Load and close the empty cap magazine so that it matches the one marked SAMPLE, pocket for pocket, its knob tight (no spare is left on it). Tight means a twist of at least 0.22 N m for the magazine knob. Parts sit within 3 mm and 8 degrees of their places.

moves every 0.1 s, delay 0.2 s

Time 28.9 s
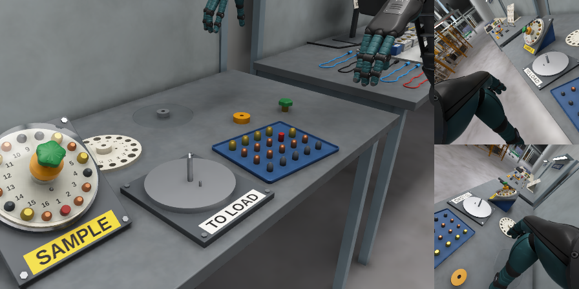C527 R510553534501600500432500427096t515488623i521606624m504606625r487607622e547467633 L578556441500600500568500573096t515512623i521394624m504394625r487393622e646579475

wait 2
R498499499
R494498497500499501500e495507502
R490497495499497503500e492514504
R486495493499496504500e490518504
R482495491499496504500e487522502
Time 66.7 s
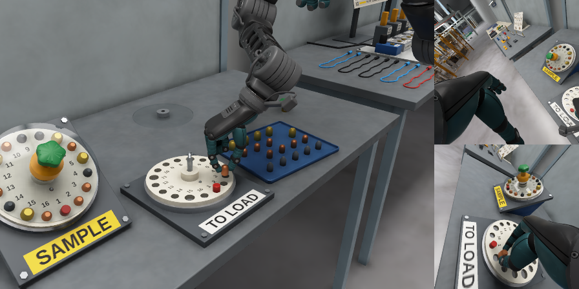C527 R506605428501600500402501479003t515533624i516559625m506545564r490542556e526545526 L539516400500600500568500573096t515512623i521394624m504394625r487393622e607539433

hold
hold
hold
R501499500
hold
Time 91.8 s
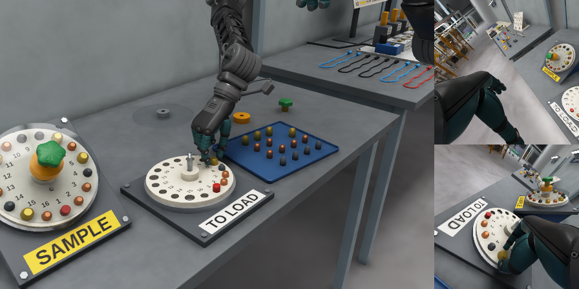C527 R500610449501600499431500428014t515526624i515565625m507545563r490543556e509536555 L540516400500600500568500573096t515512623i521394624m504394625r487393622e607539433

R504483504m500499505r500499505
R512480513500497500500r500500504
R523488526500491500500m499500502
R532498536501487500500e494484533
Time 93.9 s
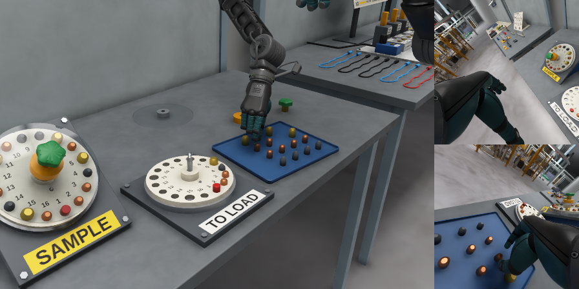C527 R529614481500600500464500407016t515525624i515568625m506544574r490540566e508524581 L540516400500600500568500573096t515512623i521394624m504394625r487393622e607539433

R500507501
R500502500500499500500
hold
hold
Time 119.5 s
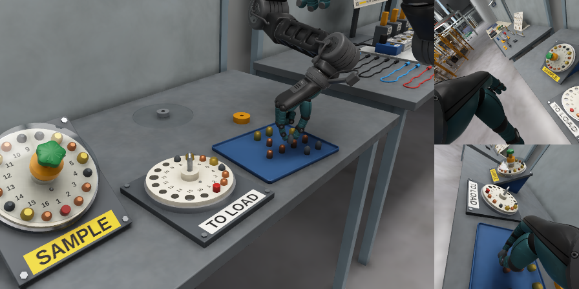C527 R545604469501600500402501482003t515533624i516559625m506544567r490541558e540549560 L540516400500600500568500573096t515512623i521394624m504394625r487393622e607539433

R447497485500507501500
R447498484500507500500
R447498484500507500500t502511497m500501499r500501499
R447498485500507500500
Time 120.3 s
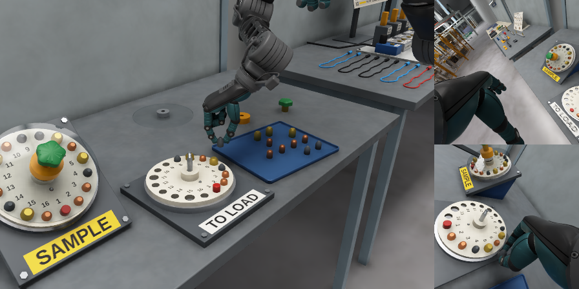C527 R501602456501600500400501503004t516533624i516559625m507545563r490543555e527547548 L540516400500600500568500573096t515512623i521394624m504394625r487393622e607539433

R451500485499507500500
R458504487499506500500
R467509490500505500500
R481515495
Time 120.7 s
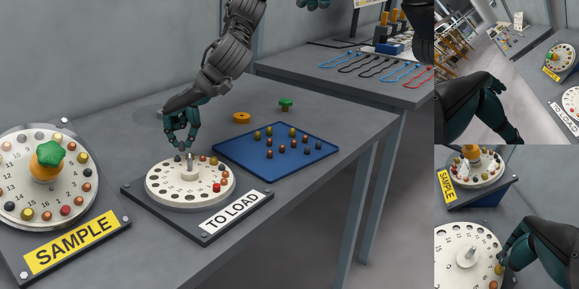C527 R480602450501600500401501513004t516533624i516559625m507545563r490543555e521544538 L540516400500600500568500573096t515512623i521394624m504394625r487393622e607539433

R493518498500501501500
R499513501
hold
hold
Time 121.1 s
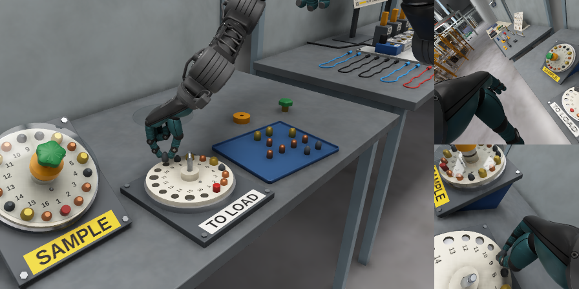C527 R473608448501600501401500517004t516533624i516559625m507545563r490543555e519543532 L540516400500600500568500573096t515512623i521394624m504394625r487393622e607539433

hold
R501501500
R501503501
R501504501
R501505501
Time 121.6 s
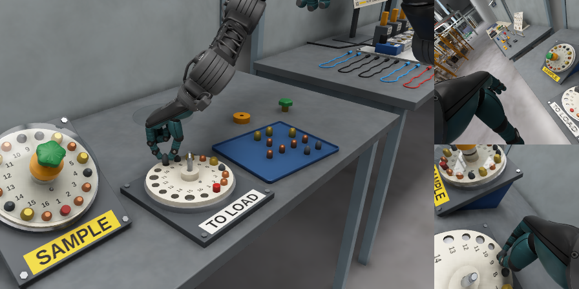C527 R473608448500600500401500517004t516533624i516559625m507545563r490543555e519543532 L540516400500600500568500573096t515512623i521394624m504394625r487393622e607539433

R500504500
R500503500
hold
R500501500
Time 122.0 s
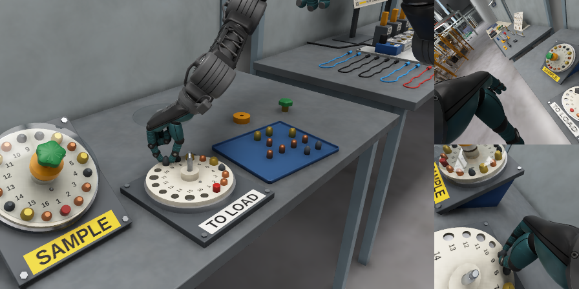C527 R473610448500600500401500517004t516533624i516559625m507545563r490543555e520544531 L540516400500600500568500573096t515512623i521394624m504394625r487393622e607539433

hold
hold
Rt502509498i501491498
Rt500503499i500497499
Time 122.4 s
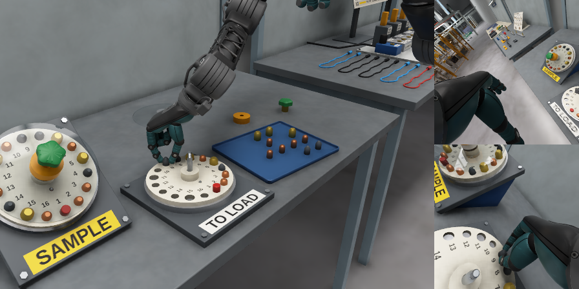C527 R473611448500600500401500517004t516533624i516559625m507545563r490543555e520544531 L540516400500600500568500573096t515512623i521394624m504394625r487393622e607539433

Rt500499500i500501500
Rt500497500i500503500
Rt500495500i500505500
Rt499494500i499507500m500501503r500498504
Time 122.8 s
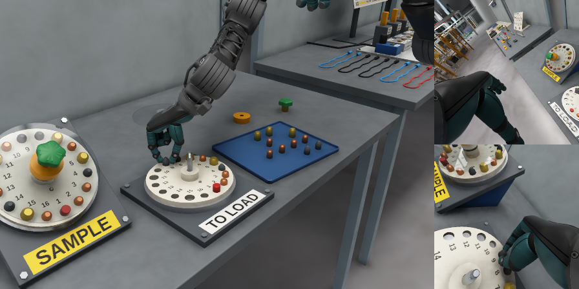C527 R473611448500600500401500517005t516532624i516560626m507545563r490543555e520544531 L540516400500600500568500573096t515512623i521394624m504394625r487393622e607539433

Rt499496500i499505500m500499504r500499505
Rm500498508r500499505
R501498500m500500505r500499506
R504488501m500501504r500499505
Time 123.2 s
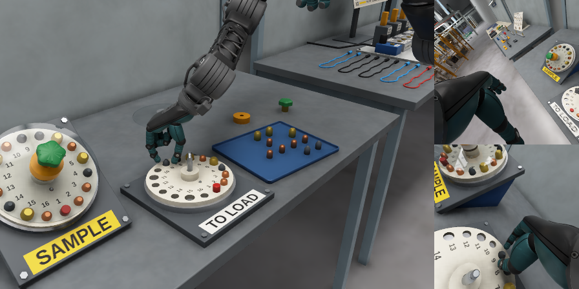C527 R473611448500600500401500517014t515526624i516567626m507545565r490542559e520544531 L540516400500600500568500573096t515512623i521394624m504394625r487393622e607539433

R511478504m500500502r500499504e497500512
R526480511500498500500m500499503
R542489516500496499500m499500502
R552496520500496499500m499500502
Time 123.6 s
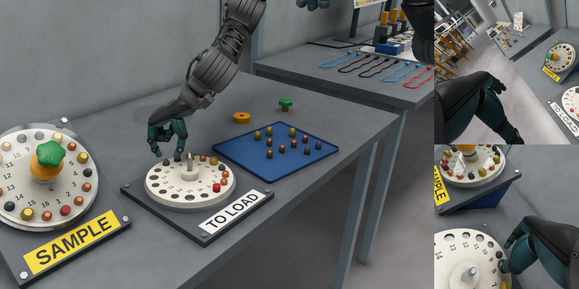C527 R475606449500600500401500517015t515526624i515568626m507544571r490540565e519544534 L540516400500600500568500573096t515512623i521394624m504394625r487393622e607539433

R554499520500496500500
R553499521500496500500m500500501e515504527
R553499521500495500500e514503525
R553499520500495500500e515502523
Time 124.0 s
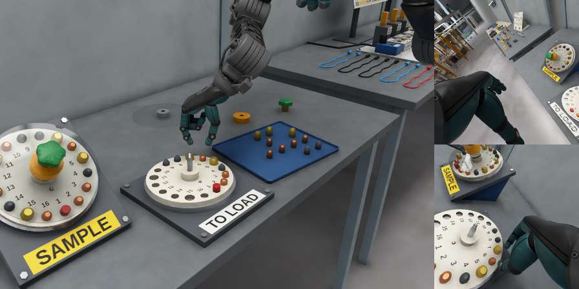C527 R495603456500600500401500511014t515526624i515568626m506543574r490540566e526547545 L540516400500600500568500573096t515512623i521394624m504394625r487393622e607539433

R554500520501495500500e517502520
R553501520501496500500e517501518
R550503519500496499500
R541510516500496499500
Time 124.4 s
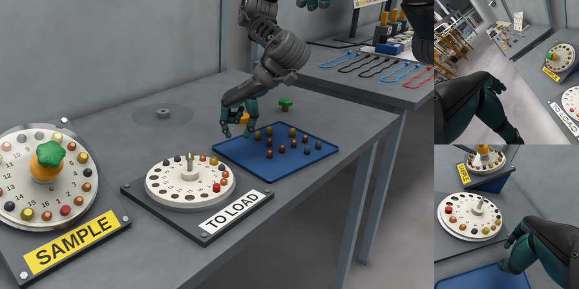C527 R517602465500600500400500504014t515526624i515568626m506543574r490540566e532547555 L540516400500600500568500573096t515512623i521394624m504394625r487393622e607539433

R530517512500497500500
R516522506500498500500
R506521502
R500513500
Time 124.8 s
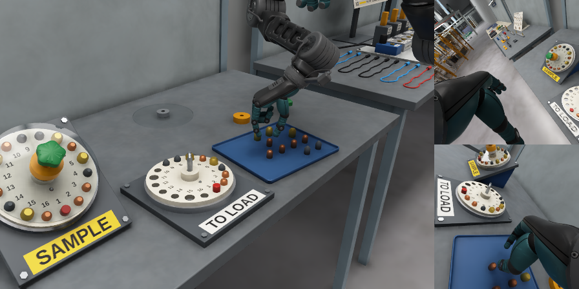C527 R535606472500600500400500499014t515526624i515568626m506543574r490540566e538548561 L540516400500600500568500573096t515512623i521394624m504394625r487393622e607539434

R499505500
hold
hold
R500508500
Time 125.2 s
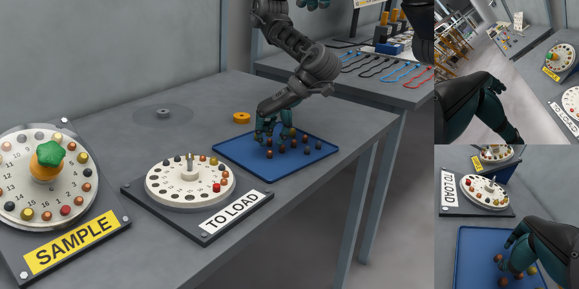C527 R536612472500600500400500498014t515526624i515568626m506543574r490540566e540548561 L540516400500600500568500573096t515512623i521394624m504394625r487393622e607539433

R499515501501500500500
R499516501e498501497
R499512500
R500507499
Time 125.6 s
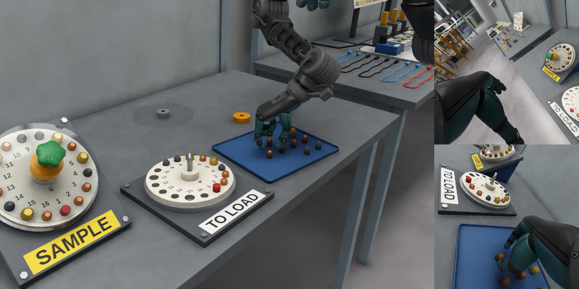C527 R536615473500600500400500498014t515526624i515568626m506543574r490540566e540548561 L540516400500600500568500573096t515512623i521394624m504394625r487393622e607539433

hold
hold
hold
Rt500505500i500494500
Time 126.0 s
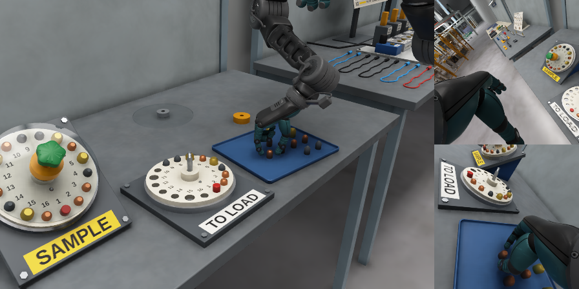C527 R536618473500600501400500498014t515526624i515568626m506543574r490540566e540549560 L540516400500600500568500573096t515512623i521394624m504394625r487393622e607539433

hold
Ri500494500
Rt500504500i500493500
Rt500504500i501494500
Rt500504500i501495500
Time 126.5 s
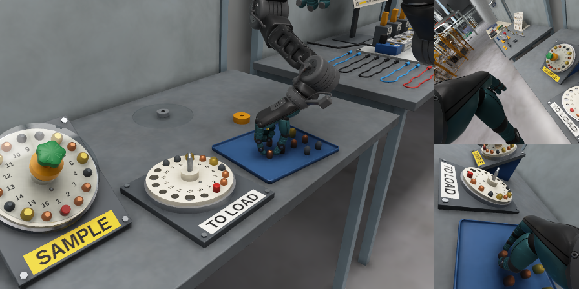C527 R536618473500600500400500498007t515530624i516562626m506543574r490540566e540549560 L540516400500600500568500573096t515512623i521394624m504394625r487393622e607539433

Rt500503499i501495498
Rt501508497i501490496m500500498r500500498
R500498500t501512496i502487495m500500497r500500497
R500486500i502489496m500500497
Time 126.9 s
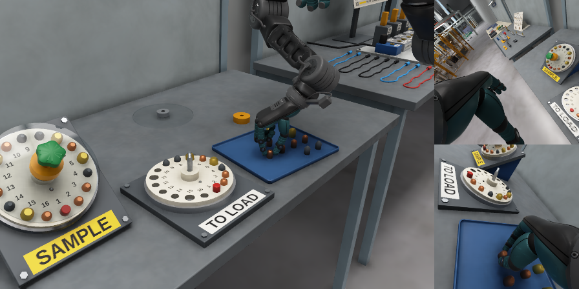C527 R536618473500600500400500498005t515531625i516559627m506543574r490540566e540549560 L540516400500600500568500573096t515512623i521394624m504394625r487393622e607539433

R498473499500499500500m500500497r500500497
R487466494500498500500m500500497r500500497
R475467488500497500500t502512496m500500497
R461477482500496500500m500500497r500501497e476496491
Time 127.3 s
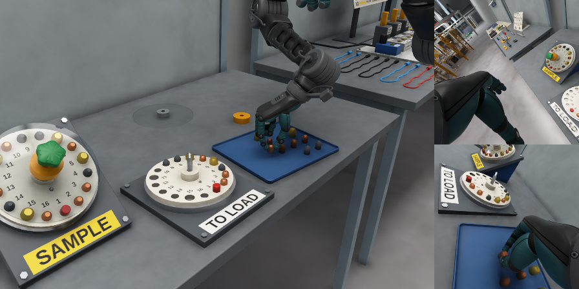C527 R536612473500600500400500497004t514532624i516557626m506544571r490540562e539548561 L540516400500600500568500573096t515512623i521394624m504394625r487393622e607539433

R453489478500496500500e474495487
R448495476500496500500t502511497m500500497r500501497e475495484
R449497476500496500500e477495483
R449498476500496500500m500500497r500501498e478495483
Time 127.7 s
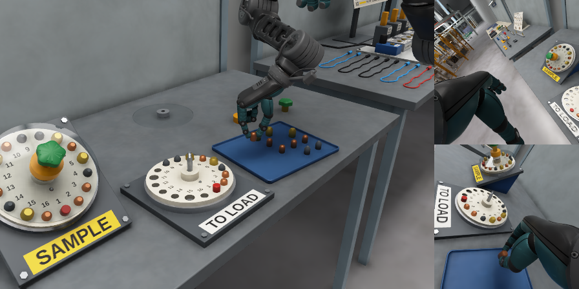C527 R521603466500600500400500492003t515532624i516558626m506544567r490541559e531547558 L540516400500600500568500573096t515512623i521394624m504394625r487393622e607539433

R449498476499496500500e479494482
R449497476499496500500e480493481
R449497476500497500500t503512497m500501499r500501500e481492479
R450498476500497500500e482491478
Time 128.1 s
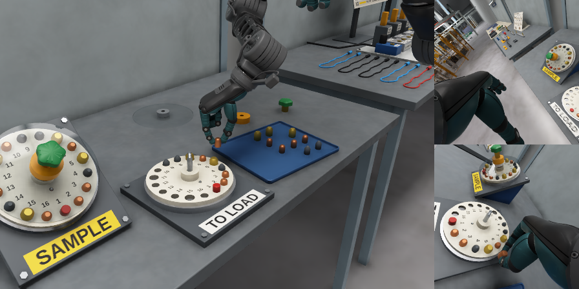C527 R500602456501600500401501486004t515532624i516558626m506544564r490542556e521544550 L540516400500600500568500573096t515512623i521394624m504394625r487393622e607539433

R452499477499496500500e483491478
R458503481499496501500e486492480
R466509485500497501500
R481515491
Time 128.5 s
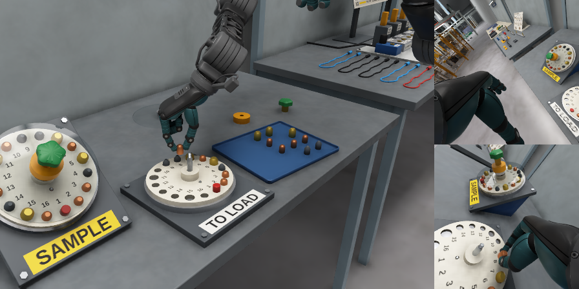C527 R479601446501600500402501481004t515532624i516558626m506545563r490543556e514541541 L540516400500600500568500573096t515512623i521394624m504394625r487393622e607539433

R493518496499499500500
R500514500
hold
hold
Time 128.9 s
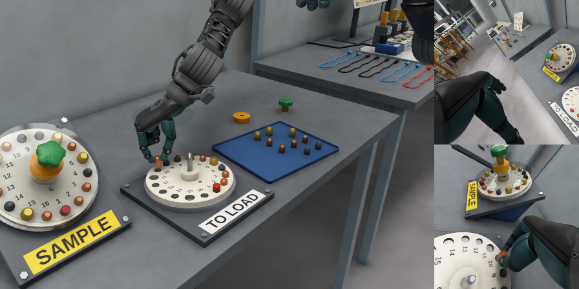C527 R469607441501600500402501478004t515532624i516558626m506545563r490543556e512539535 L540516400500600500568500573096t515512623i521394624m504394625r487393622e607539433

hold
R499501501
R499502501
R499503501
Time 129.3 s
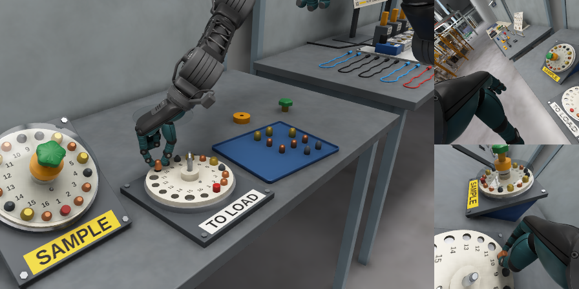C527 R469608441501600500402500478004t515532624i516558626m506545563r490543556e512540535 L540516400500600500568500573096t515512623i521394624m504394625r487393622e607539433

R500504500
R500505500
R500504500
hold
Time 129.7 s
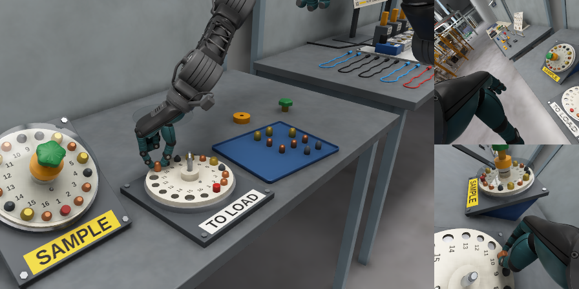C527 R469610442501600500402500478004t515532624i516558626m506545563r490543556e512540535 L540516400500600500568500573096t515512623i521394624m504394625r487393622e607539433

hold
hold
Rt501506498i500494498
Rt499500500i500499500
Rt500498500i500502500
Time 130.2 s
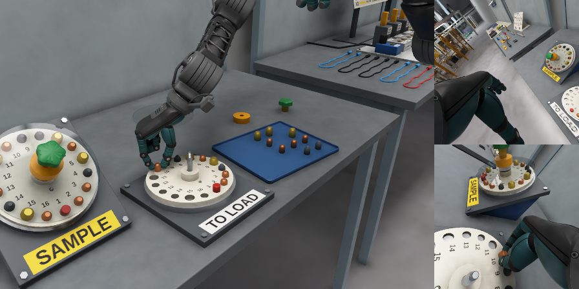C527 R469611442500600500402500478004t515532624i516558626m506545563r490543556e512540534 L540516400500600500568500573096t515512623i521394624m504394625r487393622e607539433

Rt500496500i500504500
Rt501491500i500511500m500500502r500499502
Rt500493500i499510500m500501504r500499505
Rt500497500m500500505r500499505
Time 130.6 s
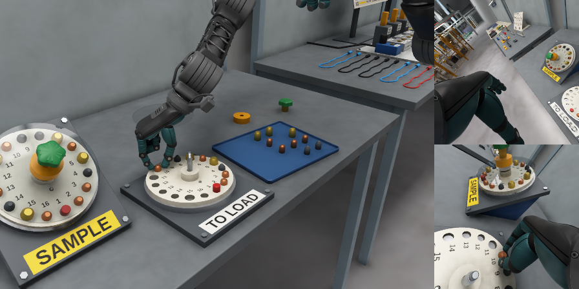C527 R469611442500600500402500478009t515529624i516561626m506545563r490543556e512540534 L540516400500600500568500573096t515512623i521394624m504394625r487393622e607539433

Rm500497506r500499506
R502494501m500498505r500499505
R505482504i500499500m500499504r500499504
R514479513500501500500
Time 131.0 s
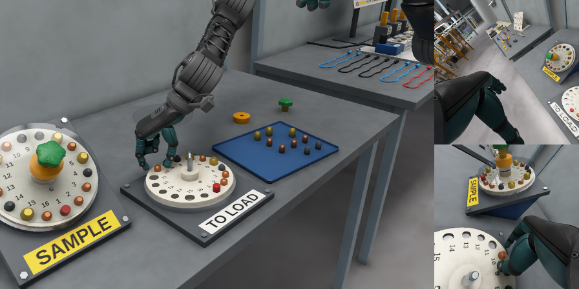C527 R469610442500600500402500478018t515524624i515570626m506543570r490541563e512540534 L540516400500600500568500573096t515512623i521394624m504394625r487393622e607539433

R527486526500503500500m500500502
R539496535500504500500m500501502e509504537
R543501538501504500500e511503538
R542502538501504500500e513502536
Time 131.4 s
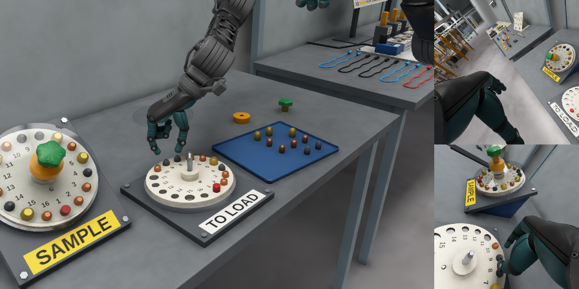C527 R477604449500600499402500481017t515524624i515569626m506543573r490541566e513541542 L539516400500600500568500573096t515512623i521394624m504394625r487393622e607539433

R543502539500504499500e515501536
R543503539500504499500e515499535
R543503539501504500500e516498533
R543502538501504500500e516497531
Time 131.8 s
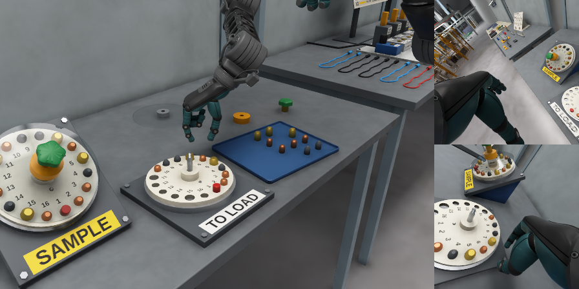C527 R495604465501600499401500486017t515524624i515569626m506544574r490541566e519542558 L540516400500600500568500573096t515512623i521394624m504394625r487393622e607539433

R542502538500504500500e516495530
R542502538500504500500e516494529
R541502538501504500500e516493527
R539504534501504500500e515493524
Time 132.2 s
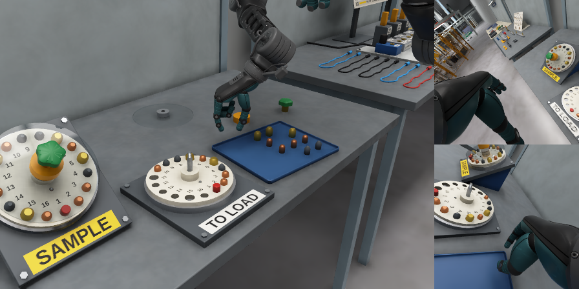C527 R513605482500600499400500492017t515524624i515569626m506544574r490541566e525540572 L540516400500600500568500573096t515512623i521394624m504394625r487393622e607539433

R533505530500503500500
R525509522500502500500
R515514514
R507514506
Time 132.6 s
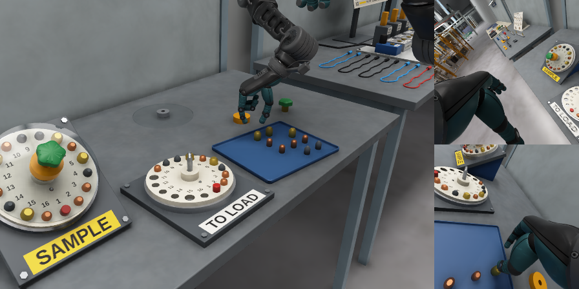C527 R528606495500600500400500497017t515524624i515569626m506544574r490541566e532537582 L540516400500600500568500573096t515512623i521394624m504394625r487393622e607539433

R502507501500501499500
hold
R499500500500500500500
hold
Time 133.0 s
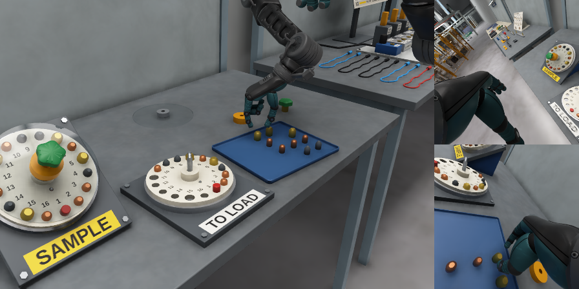C527 R531611498501600500400501499017t515524624i515569626m506544574r490541566e534537584 L540516400500600500568500573096t515512623i521394624m504394625r487393622e607539434

hold
R499508500
R498515500
R499516500
R499513500
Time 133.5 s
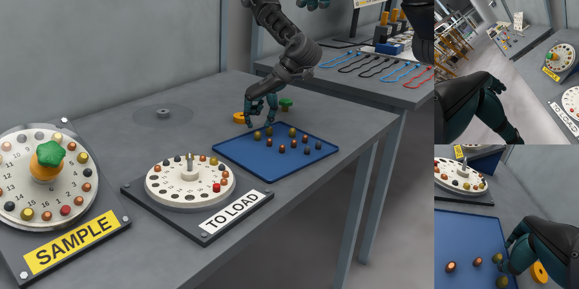C527 R531612498500600500400500498017t515524624i515569626m506544574r490541566e534537584 L540516400500600500568500573096t515512623i521394624m504394625r487393622e607539433

R500507500
hold
hold
Rt500505500i500494500
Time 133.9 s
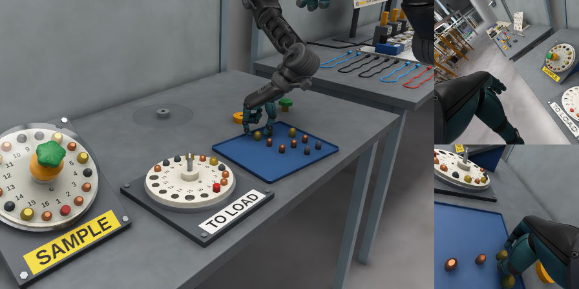C527 R530617498500600500400500498017t515524624i515569626m506544574r490541566e535538582 L540516400500600500568500573096t515512623i521394624m504394625r487393622e607539433

hold
Ri500493499
Rt499504500i500493500
Rt499504500
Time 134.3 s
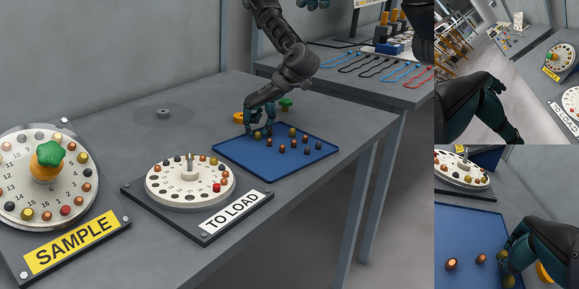C527 R530617498500600500400500498011t515528624i515564626m506544574r490541566e535538582 L540516400500600500568500573096t515512623i521394624m504394625r487393622e607539433

Rt499500500i500499500
R500501500t501504499i501495498m500500499
Rt501509497i501491496m500500497r500500497
Rt502512497i502489496
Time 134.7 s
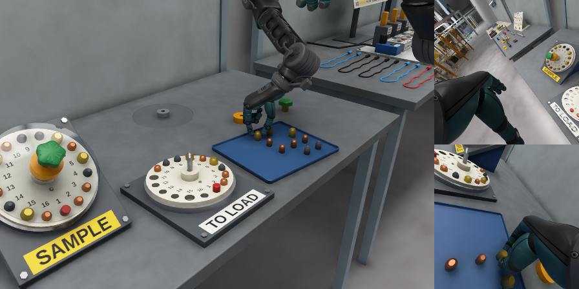C527 R530617498500600500400500498009t515529625i515561626m506544574r490541566e535538583 L540516400500600500568500573096t515512623i521394624m504394625r487393622e607539433

Rt501511497m500500497r500500497
R500493500t501512497i502489497m500500497r500500497
R500481500m500500497e494497503
R496470496501498500500m500500497r500500497e489495503
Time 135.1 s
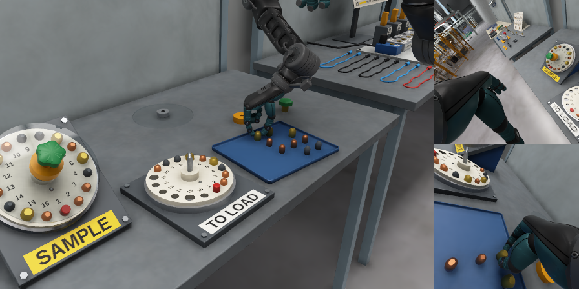C527 R530617498500600500400500498007t515530624i516560625m507544571r490541563e535538582 L540516400500600500568500573096t515512623i521394624m504394625r487393622e607539433

R488465488500495500500
R479470478500492500500m500500497r500501497
R470482469500491500500
R465492463500490500500m500500497r500501498
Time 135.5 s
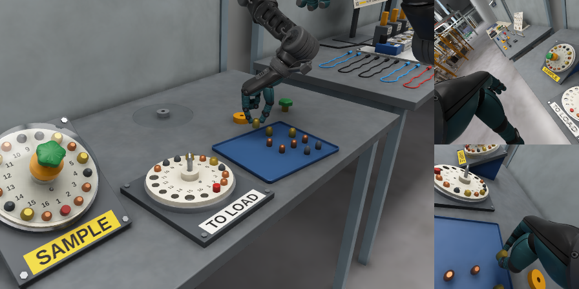C527 R527605495500600500400500493007t515530624i516560626m507544567r490541559e532536583 L540516400500600500568500573096t515512623i521394624m504394625r487393622e607539433

R463497461500490500500e479505475
R463498462500491500500m500501497r500501499e479503474
R463498462500491500500e481502474
R463498462499491500500e483501474
